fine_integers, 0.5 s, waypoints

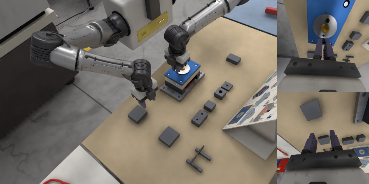R 393 -323 139, 0 0 -100, 0 100 0, 41. L 371 -119 149, 0 0 -100, 99 11 0, 9. Base. Camera 880 -633 967, -52 30 -80, 65 74 -15
39289,-32323,13934,-4,-31381,-77,4052,37070,-11909,14873,-20885,-23429,0,880,0,0,0

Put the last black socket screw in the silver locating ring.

39332,-32317,13955,-3,-31385,-65,4052,36917,-11869,14754,-20928,-23302,106,875,-1,-21,1
